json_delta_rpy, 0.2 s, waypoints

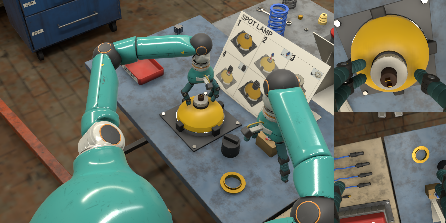R 439 -21 320, 0 0 -100, 0 100 0, 126, tips 0 -75 146, 12 74 147, -12 74 147. L 495 425 113, 1 -1 -100, -99 15 -1, 68, tips 0 43 145, 12 -42 146, -12 -42 146. Base. Camera -66 -562 1193, 28 65 -71, 90 -43 -3

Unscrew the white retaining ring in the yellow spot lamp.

{"right": {"position": {"x": -0.1, "y": 0.0, "z": 0.0}}, "left": {"position": {"x": 0.0, "y": -0.2, "z": 0.5}, "rotation": {"roll": 0.0, "pitch": 0.0, "yaw": 0.1}, "grip": 0.44, "thumb": {"thumb_x": 0.0, "thumb_y": -10.0, "thumb_z": 0.0}, "index": {"index_x": 0.0, "index_y": 10.0, "index_z": 0.0}, "middle": {"middle_x": 0.0, "middle_y": 10.0, "middle_z": 0.0}}, "base": {"forward": -0.3, "left": 0.1, "turn_left": 0.0}}
